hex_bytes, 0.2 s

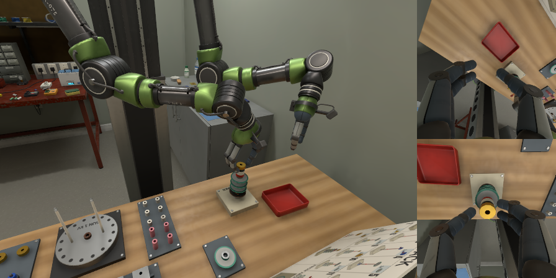R 117 398 521, 0 100 0, -87 0 -49, 37, tips 0 -28 145, 12 27 146, -12 26 146. L 295 342 574, 0 100 0, -51 0 -86, 36, tips 0 27 146, 12 -26 147, -12 -26 147. Base. Camera 561, 1 51 86, 100 -3 0

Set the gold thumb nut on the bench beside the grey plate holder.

7FE7F98037F97FC7E4BD580082D8028007D48018007D18008057FC803800800800B80800800800800800800800800800800800800
